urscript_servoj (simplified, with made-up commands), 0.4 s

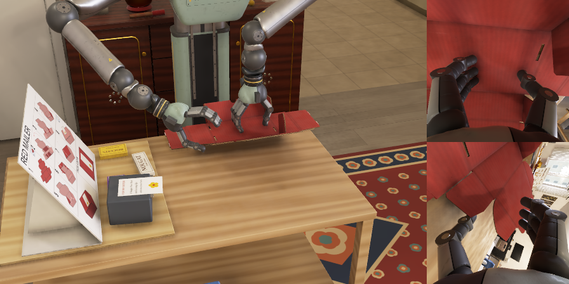R joints 77 59 -113 100 1 14 54, 594 -140 71, 42 79 -45, 0 50 87, 79, tips 0 -49 145, 23 48 147, 0 47 146, -23 48 146. L joints 97 13 -118 99 -62 3 86, 477 37 20, 0 -1 -100, -1 100 -1, 72, tips 0 46 145, 23 -45 147, 0 -44 147, -23 -44 147. Torso joints 691. Base. Camera 2059 -471 934, -84 20 -51, 24 97 -2
right: servoj([1.3444, 1.0328, -1.9729, 1.7449, 0.0097, 0.2508, 0.9495])
right: rq_move(95)
right: set_thumb([0.000, -0.049, 0.145])
right: set_index([0.023, 0.048, 0.147])
right: set_middle([0.000, 0.047, 0.146])
right: set_ring([-0.023, 0.048, 0.146])
left: servoj([1.6937, 0.2247, -2.0605, 1.7320, -1.0853, 0.0450, 1.5028])
left: rq_move(110)
left: set_thumb([0.000, 0.046, 0.145])
left: set_index([0.023, -0.045, 0.147])
left: set_middle([0.000, -0.044, 0.147])
left: set_ring([-0.023, -0.044, 0.147])
set_torso([0.691])
set_base([0.000, 0.000, 0.0000])

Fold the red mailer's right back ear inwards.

right: servoj([1.2712, 1.1007, -1.9303, 1.8005, 0.0870, 0.4038, 1.0462])
right: rq_move(94)
right: set_thumb([0.000, -0.050, 0.144])
right: set_middle([0.000, 0.048, 0.146])
left: servoj([1.6773, 0.2117, -2.0721, 1.7106, -1.0799, 0.0418, 1.4962])
left: rq_move(108)
left: set_thumb([0.000, 0.043, 0.145])
left: set_index([0.023, -0.048, 0.147])
left: set_middle([0.000, -0.047, 0.147])
left: set_ring([-0.023, -0.046, 0.147])
set_base([0.000, 0.000, 0.0002])
